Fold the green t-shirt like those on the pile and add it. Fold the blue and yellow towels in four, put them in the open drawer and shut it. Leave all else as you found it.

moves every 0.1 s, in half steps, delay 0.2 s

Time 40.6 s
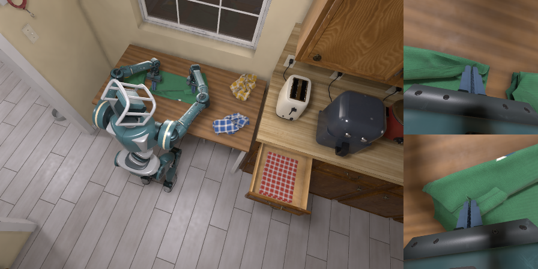C564 R489852508493597477405500532003e510791448 L411859518485588454405500531004e359796500

R489460470 L495482488509500496500
R492462469 L495482486509498496500
R488468466502500501500e524476471 L496488484511500497500
R486472459504500499500e528474466 L494492482516500496500
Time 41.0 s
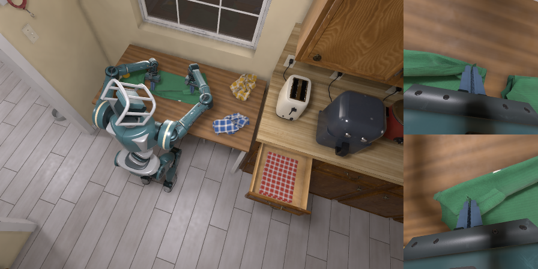C564 R487844502493597477405500532003e515786444 L410856515487591460405500531004e352791501

R487474457507500498500 L493496481516500496500
R485474457507500498500 L493494480516500496500
R485474457505500497500 L495496480516500496500
R487474457504500499500 L494496482516500494500
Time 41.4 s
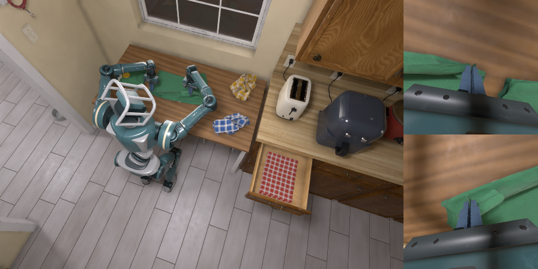C564 R484839493494598482405500532003e521781436 L408854511490595470405500531004e344788500

R487472457506500500500 L493496481516500494500
R485476457507500498500 L493496481516500494500
R485488457507500498500 L495500480514500495500
R486502459507500498500 L495504480511500497500
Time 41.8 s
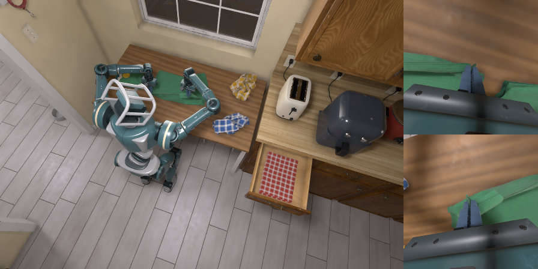C564 R480833483496599487405500532003e525779429 L407853506495599484405500531004e337785499

R488508460507500498500 L494506482511500499500
R488508460509498498500 L493508481511498497500e485488494
R488508460509498496500e514496471 L493508481511498497500
R486508459507500496500e511494476 L495506480511500497500
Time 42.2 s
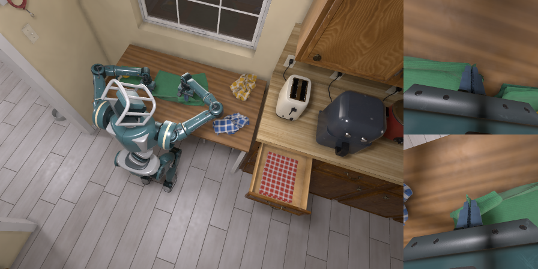C564 R478834474498600494405500531003e529779422 L405855502498600492405500531004e334783497

R486508459507500498500e511498476 L495506480511500497500
R488508461509500498500 L494506482509500496500
R492504475 L497504489
L497502497502500501500
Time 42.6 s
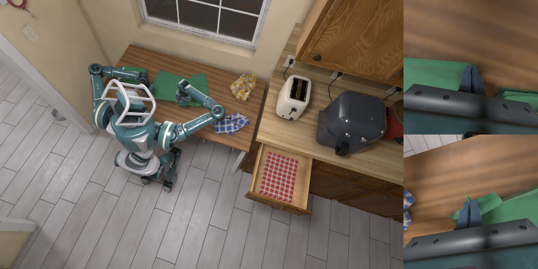C564 R475836466500600499405500531003e532779417 L404856499500600499405500531004e331782496

hold
R500502500 L500500500
hold
hold
